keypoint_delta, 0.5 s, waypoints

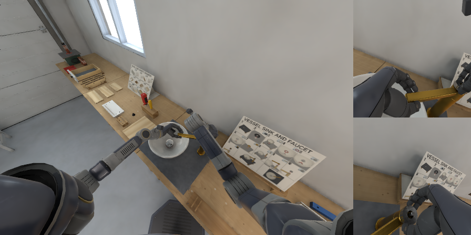R 177 607 371, 0 100 0, 93 0 36, 35, tips 15 21 124, 25 71 126, 6 71 126, -10 43 56, -22 42 51. L 23 634 402, 80 58 -17, -20 0 -98, 17, tips 15 -31 125, 24 -63 125, 7 -63 125, -10 -43 56, -22 -42 50. Base. Camera 1680, 0 76 65, 100 0 0

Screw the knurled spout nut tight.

R500501499499500460500501542t500489499i499512499m500514499r500497505l500499503 L500500500503500515497500486t501486496i499507498m499506497r500500500l501501500 B500500500
